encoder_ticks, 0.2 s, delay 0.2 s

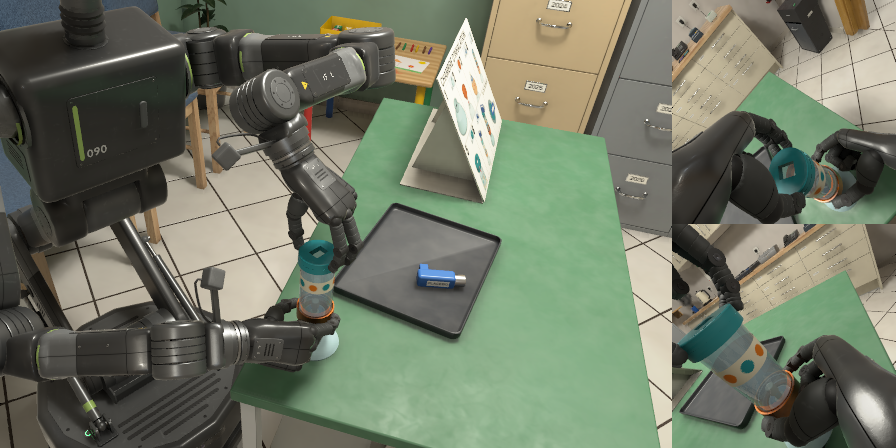R joints 47 16 -35 86 -97 51 -150, 542 67 76, -34 88 -34, 93 36 0, 35, tips 15 13 125, 15 79 125, 6 45 63, -10 42 56, -22 41 51. L joints 112 26 -87 103 66 -95 87, 541 72 192, 0 1 -100, -97 -23 0, 50, tips 14 -13 124, 24 -77 125, 6 -78 125, -10 -43 56, -22 -42 51. Torso joints 185. Base. Camera 986 -378 729, -54 58 -61, 70 71 6
2582,2227,1652,3032,947,2630,338,35,15,13,125,15,79,125,6,45,63,-10,42,56,-22,41,51,3324,2346,1055,3220,2797,961,3035,50,14,-13,124,24,-77,125,6,-78,125,-10,-43,56,-22,-42,51,185,0,0,2048

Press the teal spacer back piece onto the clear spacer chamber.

2580,2229,1652,3034,945,2629,339,20,15,37,121,18,56,121,6,45,63,-10,42,56,-21,41,52,3328,2345,1060,3219,2801,956,3033,35,17,-42,119,22,-63,123,5,-64,122,-10,-43,56,-22,-42,51,185,0,0,2048
